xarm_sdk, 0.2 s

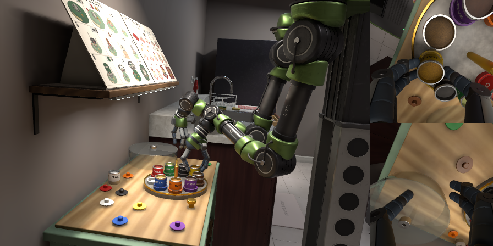R 531 -278 119, 0 -1 -100, -64 77 -1, 65, tips 0 -42 145, 12 40 146, -12 40 147. L 419 -62 76, 0 0 -100, 90 43 0, 38, tips 0 28 145, 12 -28 146, -12 -27 146. Base. Camera 294 1088 477, 15 -97 -18, -99 -16 5
right.set_servo_cartesian([530.6, -278.5, 119.4, -179.6, -0.1, -140.3])
right.set_gripper_position(435)
right.move_thumb(0.0, -41.6, 145.1)
right.move_index(11.5, 40.1, 146.5)
right.move_middle(-11.5, 40.0, 146.8)
left.set_servo_cartesian([419.4, -61.8, 76.2, 179.7, -0.1, 115.2])
left.set_gripper_position(260)
left.move_thumb(0.0, 28.0, 145.0)
left.move_index(11.5, -27.8, 146.5)
left.move_middle(-11.5, -27.4, 146.2)
base.move(0.0, 0.0, 0.0)

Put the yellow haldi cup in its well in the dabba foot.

right.set_gripper_position(439)
right.move_thumb(0.0, -41.9, 145.1)
right.move_index(11.5, 41.0, 146.5)
right.move_middle(-11.5, 40.3, 146.8)
left.set_servo_cartesian([419.4, -62.1, 68.6, 179.7, 0.0, 115.2])
left.set_gripper_position(161)
left.move_thumb(0.0, 18.1, 142.4)
left.move_index(11.5, -19.3, 144.8)
left.move_middle(-11.5, -20.2, 144.5)
base.move(0.2, 0.0, 0.0)
